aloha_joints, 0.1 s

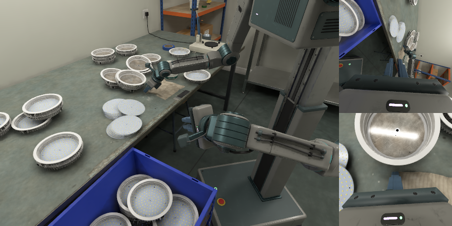R joints -1 19 84 -6 -53 -137, 545 -467 767, 51 -36 -79, -58 -82 0, 0. L joints -3 22 115 75 -80 -151, 462 172 1003, 24 -83 -51, 10 -50 86, 12. Torso joints 880. Camera 607 657 1412, -15 -79 -59, -98 19 -1
[-0.046, 0.386, 2.011, 1.316, -1.400, -2.634, 0.11, -0.014, 0.331, 1.458, -0.105, -0.917, -2.389, 0.00, 0.880]

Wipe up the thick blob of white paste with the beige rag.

[-0.043, 0.384, 2.009, 1.314, -1.402, -2.633, 0.11, 0.020, 0.310, 1.427, -0.117, -0.916, -2.401, 0.00, 0.880]
